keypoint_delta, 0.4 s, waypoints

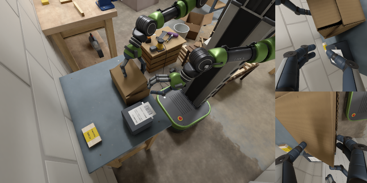R -11 545 456, 4 93 -37, 92 11 38, 80, tips 0 -48 145, 12 48 147, -12 49 147. L 76 510 333, -92 38 -10, 39 88 -25, 27, tips 0 22 145, 12 -22 146, -12 -22 146. Base. Camera 662, 2 85 53, 100 -2 0

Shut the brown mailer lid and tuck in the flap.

R506511503497505499524496510t500490500i500504500m500504500 L525538502513503459511491433t500503502i500499501m500498501 B500500500
